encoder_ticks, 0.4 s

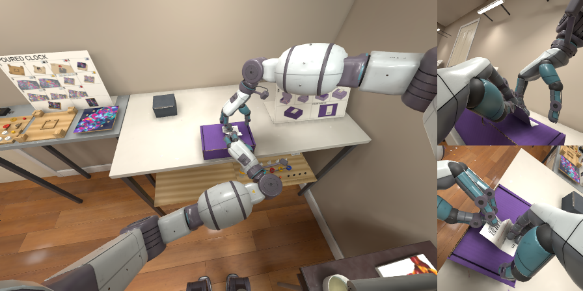R joints 101 41 -104 93 103 -59 -45, 673 -134 959, 0 -28 -96, -4 96 -28, 56, tips 22 19 153, 30 96 155, 6 96 154. L joints 38 5 -73 97 -74 -106 125, 597 -107 965, 94 8 -33, -15 -77 -62, 0, tips 21 -55 151, 31 -64 154, 6 -60 151. Torso joints 540. Base. Head -4 53. Camera 139 -5 1510, 60 -4 -80, -7 -100 0
3195,2510,861,3101,3216,1374,1531,56,22,19,153,30,96,155,6,96,154,2478,2110,1218,3148,1208,845,3470,0,21,-55,151,31,-64,154,6,-60,151,540,0,0,2048,2002,2648

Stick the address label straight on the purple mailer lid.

3182,2506,862,3092,3213,1380,1525,56,22,20,153,30,97,154,6,96,154,2479,2109,1218,3146,1208,846,3471,0,31,-76,142,29,-41,142,6,-60,152,540,0,0,2048,2001,2648
